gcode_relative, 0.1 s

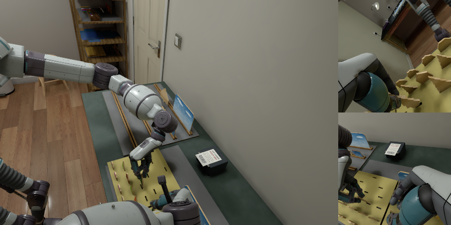R 747 -278 229, -53 39 -76, 82 46 -34, 19, tips 21 38 153, 30 78 154, 6 78 154. L 688 -98 120, 6 -41 -91, 88 45 -14, 0, tips 21 -48 153, 25 -68 155, 9 -55 79. Base. Camera 685 -618 881, 13 77 -62, 99 -10 9

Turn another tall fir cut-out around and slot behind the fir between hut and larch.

T1 G91 G1 X0.0 Y0.0 Z0.0 A0.0 B0.0 C0.0 S19.4
T2 G91 G1 X-0.3 Y0.0 Z-0.8 A-0.3 B0.7 C0.0 S0.0
